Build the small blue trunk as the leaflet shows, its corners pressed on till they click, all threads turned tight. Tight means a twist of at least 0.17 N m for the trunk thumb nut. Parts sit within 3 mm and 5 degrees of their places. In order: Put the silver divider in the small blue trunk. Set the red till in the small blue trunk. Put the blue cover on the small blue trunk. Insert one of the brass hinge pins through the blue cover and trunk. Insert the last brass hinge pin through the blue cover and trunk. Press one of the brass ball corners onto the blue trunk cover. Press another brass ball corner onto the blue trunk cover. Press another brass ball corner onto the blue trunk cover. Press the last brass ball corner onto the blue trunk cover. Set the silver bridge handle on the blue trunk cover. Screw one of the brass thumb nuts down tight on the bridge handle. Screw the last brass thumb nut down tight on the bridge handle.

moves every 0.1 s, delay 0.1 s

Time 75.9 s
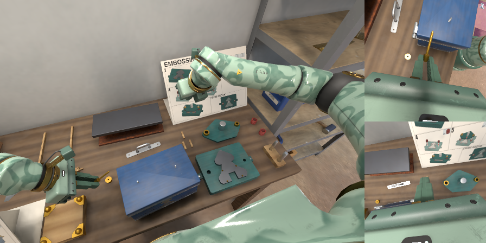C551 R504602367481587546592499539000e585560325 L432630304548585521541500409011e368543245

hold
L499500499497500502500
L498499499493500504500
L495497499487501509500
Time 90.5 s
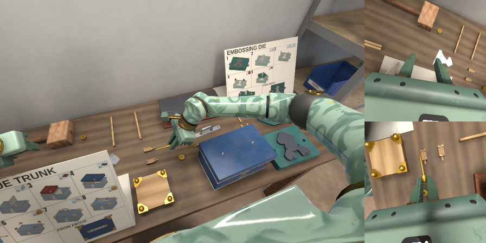C551 R490642341455588485468500595011e578570323 L387605317479587545590499544044e365529235

R549469512499498500500
R554482513499498501500
R558492515499498501500
R561498516
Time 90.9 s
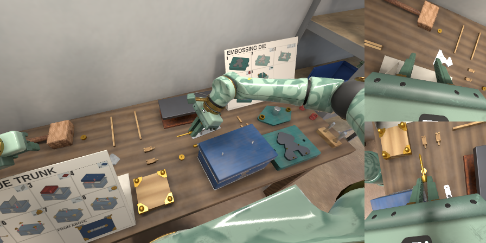C551 R511629347455588484466500594011e595560319 L387605317479587545590499544044e365529235

R562499516500498500500
R561500515
R561500515500499500500
R562500516500499501500
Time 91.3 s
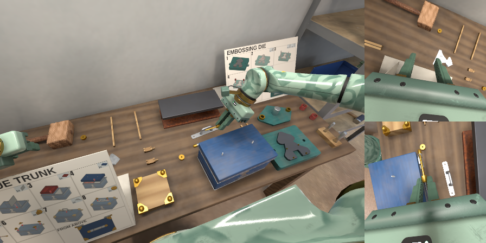C551 R538628353454587482463500593011e607554312 L387605317479587545590499544044e365529235

R561500516500498501500
R561500515500498500500
R560499515
R556499514500499500500
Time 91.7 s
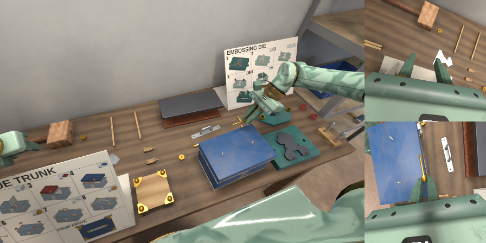C551 R565628360454586481461500592011e612551308 L387605317479587545590499544044e365529235

R549500512500498500500
R535501509
R520500506
R509500502
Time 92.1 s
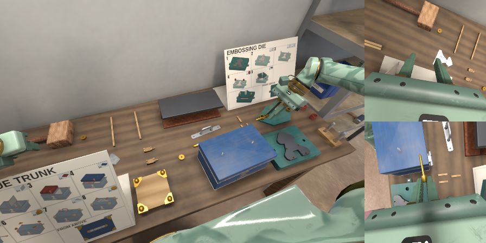C551 R586628365453586480460500592011e610552310 L387604317479587545590499544044e364529235

hold
hold
hold
hold
R499505502503500501500
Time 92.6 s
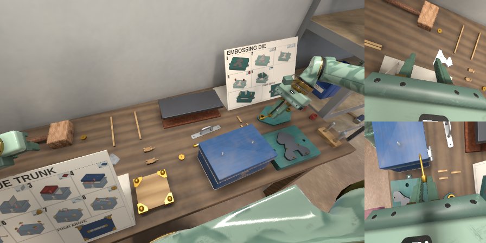C551 R588628366454586480460500592011e610552310 L387605317479587545590499544044e365529235

R499512505507500503500
R500518508511501504500
R500521510513501504500
R500523511514501504500
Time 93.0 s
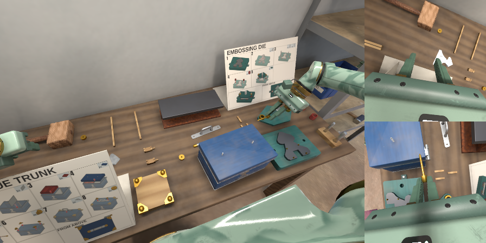C551 R588633368451586488460490591011e610554309 L387605317479587545590499544044e365529235

R499523510514502504500
R499521508512502503500
R499517505508501502500
R498512502504501501500
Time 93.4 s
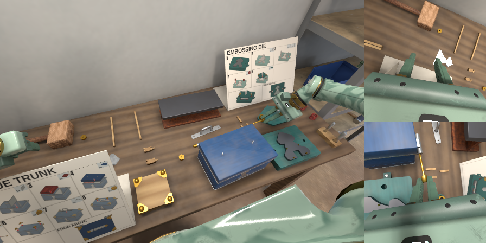C551 R587643372446584505463471588011e610560307 L387605317479587545590499544044e365529235

R496508499
R494504497501500500500
R493500496
R493499497
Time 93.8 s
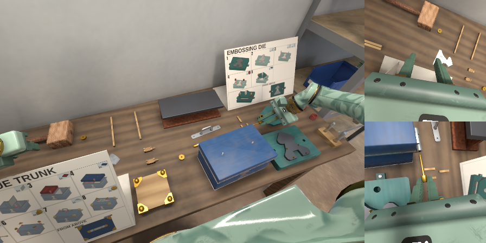C551 R586647372445583509464467587011e609562306 L387605317479587545590499544044e365529235

R494499497
R496500498
hold
hold
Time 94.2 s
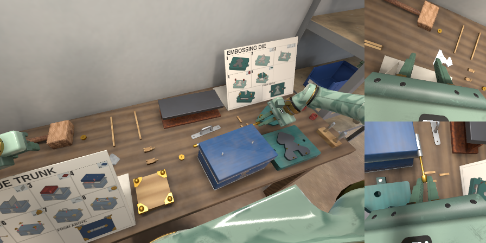C551 R583647371445583509464466587011e610562305 L387605317479587545590499544044e365529235

hold
R496500497
R491499495
R488499494
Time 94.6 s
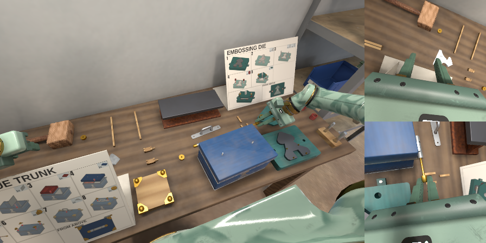C551 R582647370445583509464466587011e610562305 L387605317479587545590499544044e365529235

R486500493
R485500493
R486500494
R490500495
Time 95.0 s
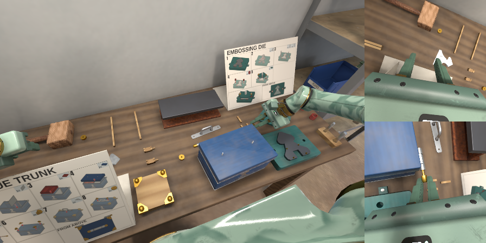C551 R576647368445583509464466587011e612560304 L387605317479587545590499544044e365529235

R494500497
R497500498
hold
hold
hold
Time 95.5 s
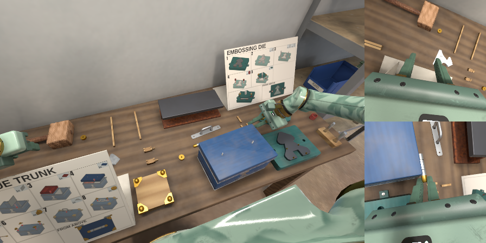C551 R574647367445583509464466587011e613560303 L387605317479587545590499544044e365529235

R499500499499499500517
hold
R500499500500500500500
hold
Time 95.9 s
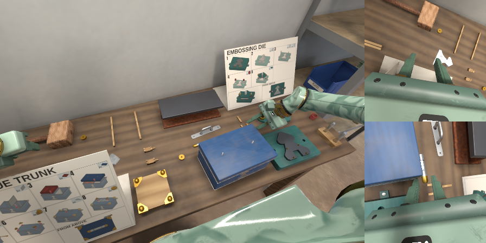C551 R573647367445583508463467587028e612560303 L387605317479587545590499544044e365529235

R501495500
R501489500
R501480500
R502470501
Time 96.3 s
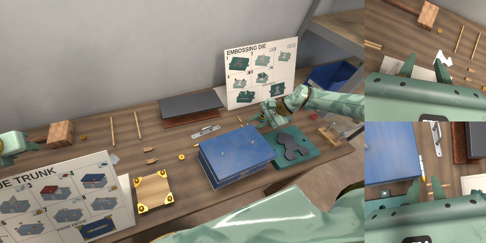C551 R574644367445583508463467587028e613559303 L387605317479587545590499544044e365529235

R498462499498500500500
R491457495497500500500
R477462488496500500503
R462477481495500500500
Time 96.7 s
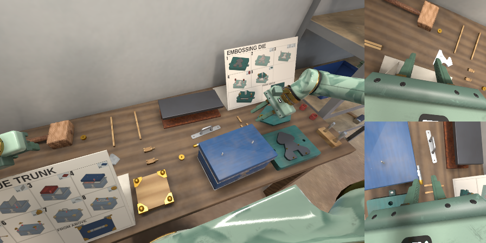C551 R571627366446584507464470588030e618550300 L387605317479587545590499544044e365529235

R450489476495500500500
R445497474496500500500
R442499473496500501500e492505510
R441499472496501501500
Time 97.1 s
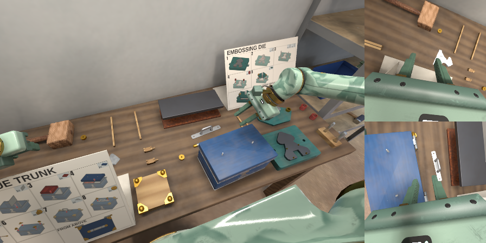C551 R549623356446584501464476590031e619548300 L387605317479587545590499544044e365529235

R441499471495501500503
R441500471495500500500
R441500472496501501500
R441500472496501501500
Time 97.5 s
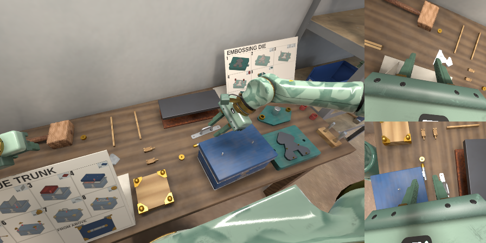C551 R524623344446584496464481592034e612553307 L387604317479587545590499544044e365529235

R441499471495501500500
R441499471495501500500
R441500471496501500503
R441499471496501501500
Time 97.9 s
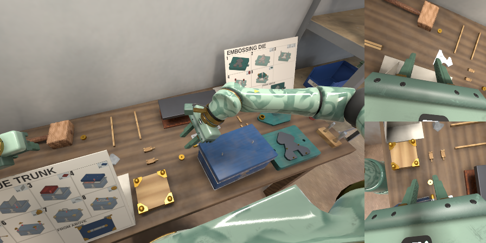C551 R498623331446583491466487593034e598562316 L387604317478587545590499544044e365529235

R442500472496501501500
R444504473495500500500
R448514475495500500500
R456526478496501501500
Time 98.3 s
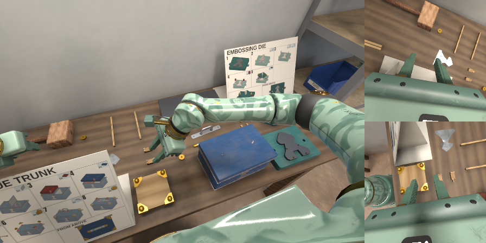C551 R473625320445583486466494594037e577571323 L387604317478587545590499544044e365529235

R464536481496501501500
R471543485497501500500
R479539490498501500500
R487527494498501501500
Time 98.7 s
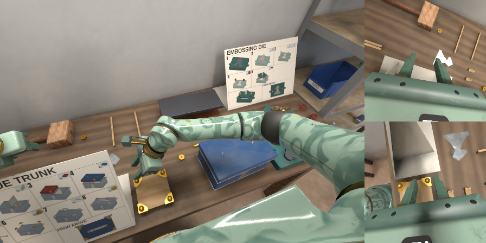C551 R457641312445582482467499594037e560582319 L387604317479587545590499544044e365529235

R494515497
R499506498
hold
hold
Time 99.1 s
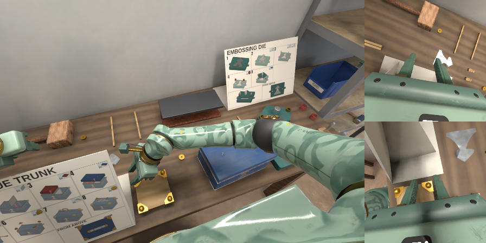C551 R454646311444581481468500595037e555586316 L387604317479587545590499544044e365529235

hold
R501505501
R501511501500501500500
R500516501
R500518501500501500500
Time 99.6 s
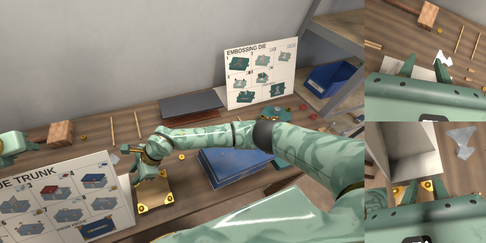C551 R455648311444581481468500595037e555587315 L387605317479587545590499544044e365529235

R500518500
R501515500
R501511500
R500506500
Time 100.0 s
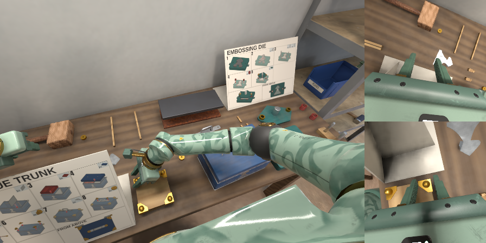C551 R455656312444581482469500595037e554589313 L387605317479587545590499544044e365529235

R500503500
hold
hold
R500502500500500500463
hold
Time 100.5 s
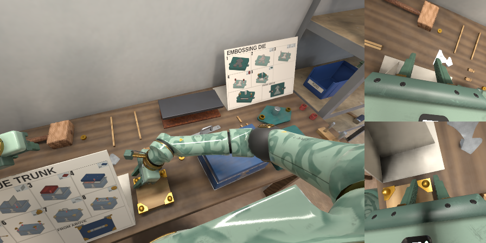C551 R455657312444581482469500595037e553590312 L387604317479587545590499544044e365529235

hold
hold
hold
hold
R501495500
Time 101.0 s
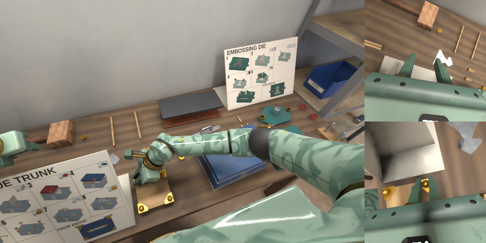C551 R454657312444580481469500595016e553590312 L387604318479587545590499544044e365529235

R501488500
R502479501
R507473503
R519467508
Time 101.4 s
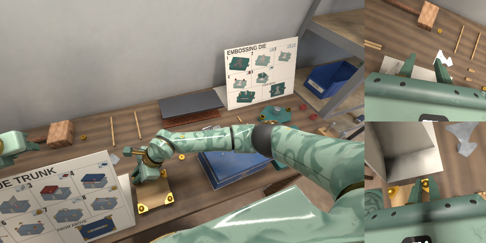C551 R456651312444581482469500595016e555588314 L387605317479587545590499544044e365529235

R529460513500499500500
R537456516500498500500
R541455518499498500500
R545461520499498500500
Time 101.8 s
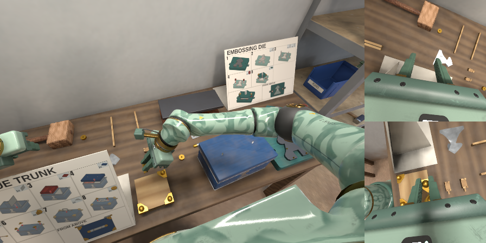C551 R469634318444581482468500595016e568579320 L387605317479587545590499544044e365529235

R549469522499498500500
R554482524499498500500
R558492526500498500500
R560498527500498500500
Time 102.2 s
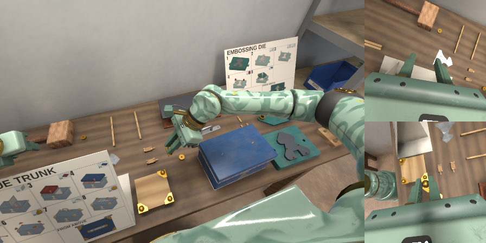C551 R490623327445581480466500594016e587568320 L387605317479587545590499544044e365529235

R560500528499498500500
R557503526499498500500
R551507524
R538511517500499500500
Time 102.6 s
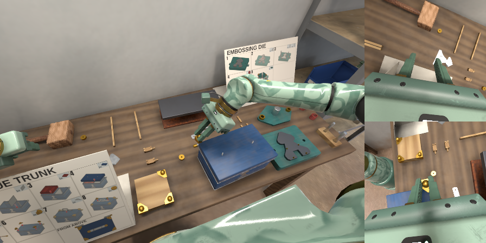C551 R516623339445580477463501593016e603560314 L387604317479587545590499544044e365529235

R523512510
R511509504
R503503501
hold
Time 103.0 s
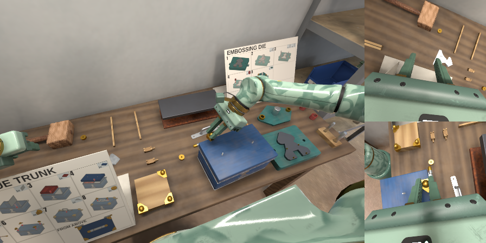C551 R525628343445580477463501593016e606559311 L387604317479587545590499544044e365529235

hold
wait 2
R493501497
R487503495
R482504492500501499500
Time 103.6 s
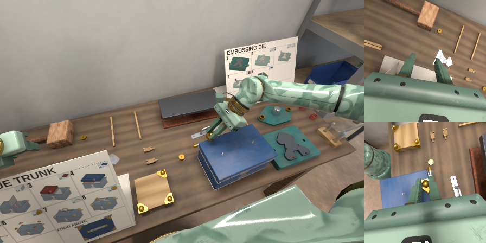C551 R523628342445580477463501593016e606559311 L387604317479587545590499544044e365529235

R480505492
R485508494500501500500
R493511496
R499509497
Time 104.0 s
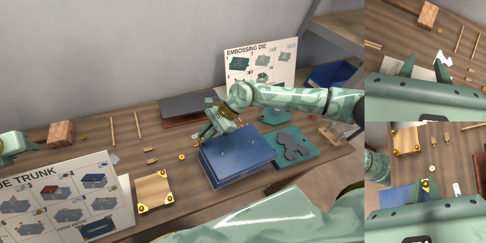C551 R516631340445581478464502593016e602562313 L387605317479587545590499544044e365529235

R503506498
R504505499
R503505499
R502506499
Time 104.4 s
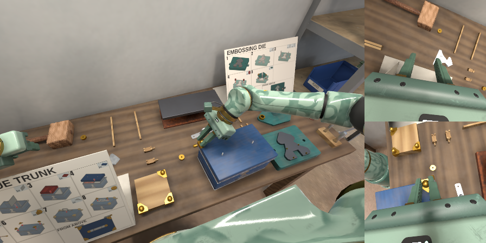C551 R516634339445581478464501593016e602564312 L387604317479587545590499544044e365529235

R501507499
R501508499
R501510500
R501511499499500499500
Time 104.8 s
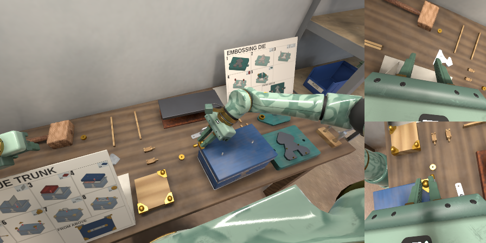C551 R517635339444580478464501593016e602565313 L387604318479587545590499544044e365529235

hold
hold
R501508499
R500505500
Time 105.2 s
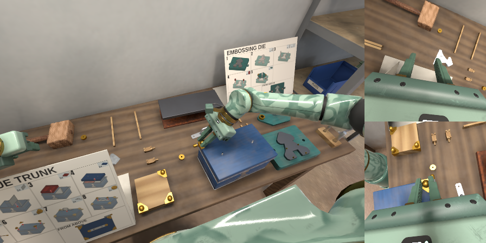C551 R517635339444580478464501593016e602565313 L387605318479587545590499544044e365529235

R500503500
R500500500499500499520
hold
R500500499500500499500
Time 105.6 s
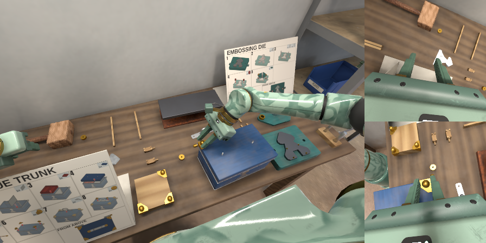C551 R517635339444580477464502593036e602565312 L387604317479587545590499544044e365529235

R500500499
R500499499
R500494499
R498489498
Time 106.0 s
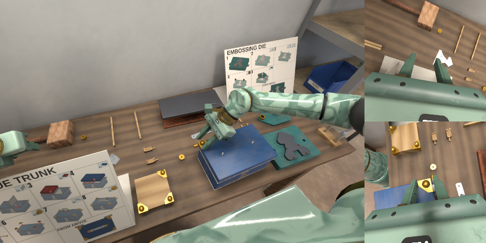C551 R517635338445580477464502593036e602564312 L387604317479587545590499544044e365529235

R492486492
R484487485501500499500
R473491475
R464496466501501498500
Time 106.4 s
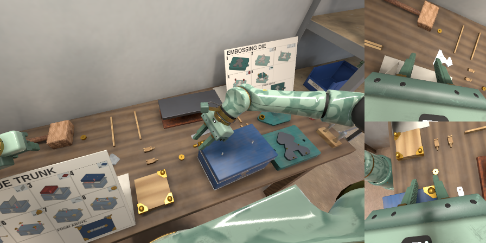C551 R511630334446581478464501593036e602563313 L387604317479587545590499544044e365529235

R460499461
R458500460501501498500
R458500459501501498500
R458500459501501498500
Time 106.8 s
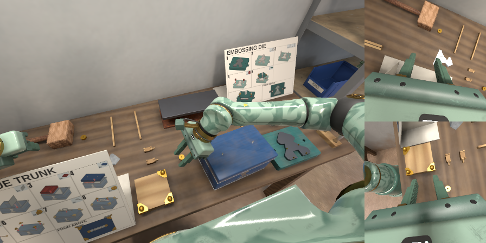C551 R494629317448583480465501594036e594568316 L387604317479587545590499544044e365529235

R459502459501501498500
R460505461501501498500
R462515464501501498500
R466524468501501498500
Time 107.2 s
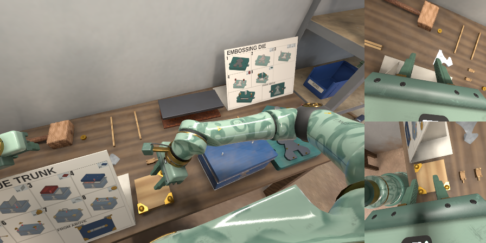C551 R476631300450585482467500594036e577578319 L387604317479587545590499544044e365529235

R471529472501501498500
R477530477
R485523484501500499500
R492514491
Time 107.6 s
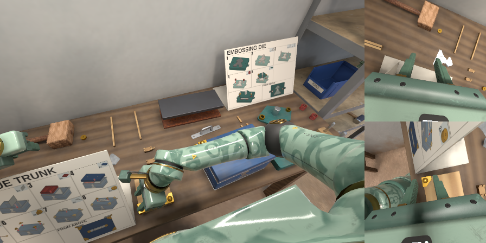C551 R464644289452586483467500595036e561588314 L387604317479587545590499544044e365529235

R497507496
hold
hold
hold
hold
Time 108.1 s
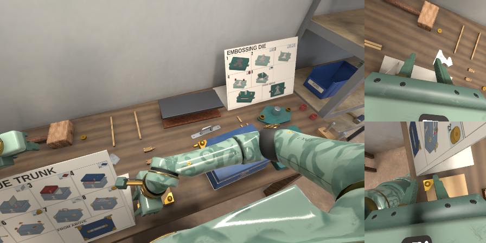C551 R462646287453587484467500595036e558590312 L387604317479587545590499544044e365529235

R501505500500501500500
R501511500
R501516500
R502518500500501500500
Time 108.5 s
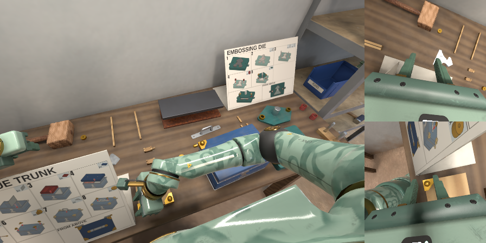C551 R462649288453587484468500595036e558591311 L387604317479587545590499544044e365529235

R502518500
R501515500
R500510500
R500506499
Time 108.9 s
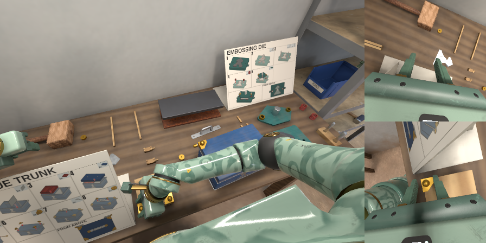C551 R463657288453587485469500595036e558593308 L387604317479587545590499544044e365529235

hold
R501501500
hold
R500501500500500500464
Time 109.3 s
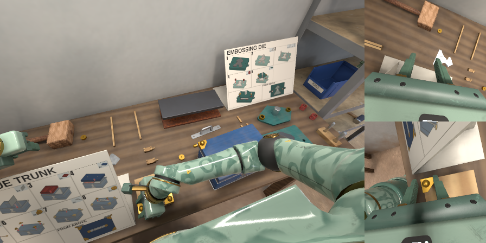C551 R463657288452587485469500595036e558594308 L387604317479587545590499544044e365529235

hold
hold
hold
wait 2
R501495500
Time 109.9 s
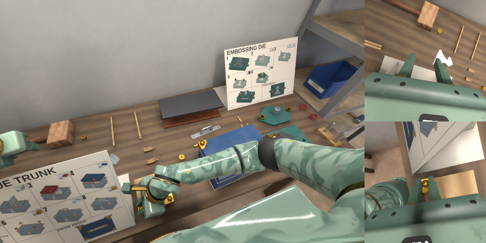C551 R463657288452586485469500595016e558594308 L387605317479587545590499544044e365529235

R501489500
R502482500
R505477501
R514471504
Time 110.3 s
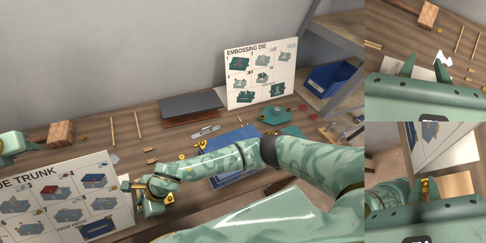C551 R463652288452587485469500595016e559593309 L387605317479587545590499544044e365529235

R523466506499499500500
R532462509499498500500
R539460511
R542460512500498499500
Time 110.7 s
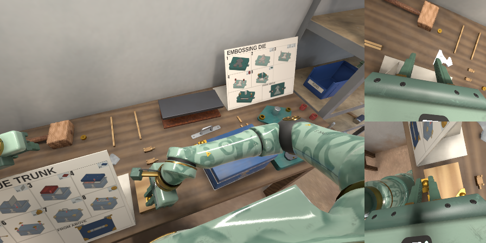C551 R474637291452586484468500595016e569585315 L387605317479587545590499544044e365529235

R544463513
R547475514e548466500
R552485515500498500500
R556494516
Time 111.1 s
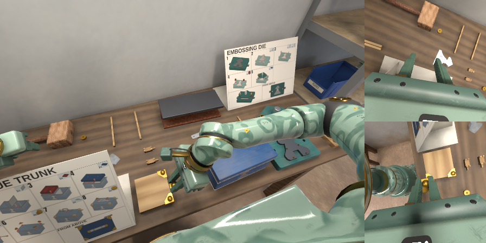C551 R494624297453587483467500594016e588572317 L387605317479587545590499544044e365529235

R558498517499498500500
R558500517499498499500
R558501517
R554504516500499499500
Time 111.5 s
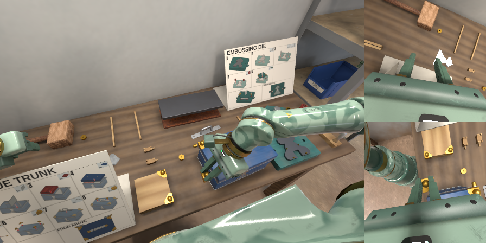C551 R519622304454587482464501593016e611557307 L387605317479587545590499544044e365529235

R549508515
R535511511500499500500
R521512506
R509508502
